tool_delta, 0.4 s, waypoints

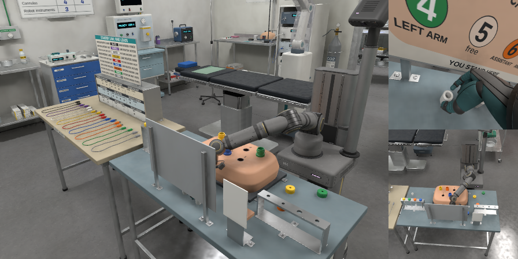R -15 723 960, 7 94 -34, -98 0 -20, 19, tips 13 17 105, 13 61 105, 5 37 62. Base. Camera 757, -2 40 92, 100 4 0

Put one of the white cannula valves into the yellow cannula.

R499500506500500500491t500507500i500494500m500500500
